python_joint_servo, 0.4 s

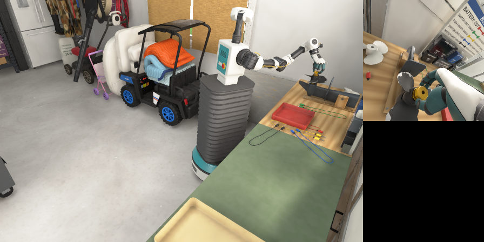R joints 73 -11 44 -44 -110 76, 649 -223 1049, 0 0 -100, 13 -99 0, 31, tips 16 24 124, 24 70 125, 6 71 125, -10 41 65, -21 39 59. Torso joints 310. Base. Camera -982 -1558 1784, 29 78 -55, 94 -34 0
arm.servo_j([1.276, -0.196, 0.773, -0.768, -1.913, 1.324])
arm.gripper.move(0.031)
arm.move_thumb(0.016, 0.024, 0.124)
arm.move_index(0.024, 0.070, 0.125)
arm.move_middle(0.006, 0.071, 0.125)
arm.move_ring(-0.010, 0.041, 0.065)
arm.move_little(-0.021, 0.039, 0.059)
torso.move(0.310)
base.move(0.000, 0.000, 0.000)

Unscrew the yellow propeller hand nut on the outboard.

arm.servo_j([1.073, -0.150, 1.276, -0.509, -1.749, 0.515])
arm.gripper.move(0.015)
arm.move_thumb(0.018, 0.059, 0.111)
arm.move_index(0.022, 0.052, 0.120)
arm.move_middle(0.006, 0.054, 0.119)
arm.move_ring(-0.010, 0.041, 0.061)
arm.move_little(-0.021, 0.039, 0.055)
